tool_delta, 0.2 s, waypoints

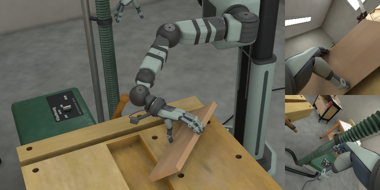R -92 714 1601, 0 100 0, -97 0 -24, 81, tips 13 -10 103, 18 89 104, 3 90 105, -11 90 102. L 86 881 1048, 44 80 -40, -72 58 37, 81, tips 16 19 99, 18 -97 99, 3 -97 101, -11 -97 98. Camera 937, -3 56 83, 100 6 0

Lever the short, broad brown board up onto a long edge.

R502501501500500500500 L499511501523498505500t498476506i499513505m500510502r500503501
